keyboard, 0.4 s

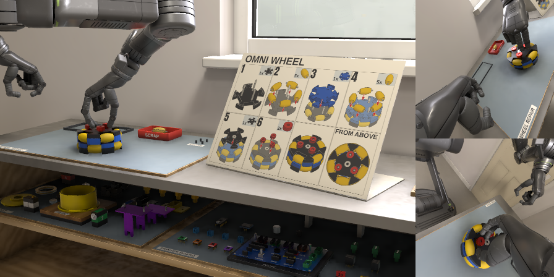R -281 276 1406, 0 100 0, -99 0 13, 30, tips 16 24 124, 24 70 125, 6 69 125, -10 40 62, -21 40 57. L -514 226 1517, 0 100 0, -85 -1 -53, 14, tips 17 -27 106, 17 -67 108, 6 -44 74, -10 -40 66, -21 -39 60. Base. Camera 361, 0 22 98, 100 1 0

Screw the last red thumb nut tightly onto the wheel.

R> r2 w1 q45 middle 0 1 0 ring 0 0 2 little 0 0 1 L> x1
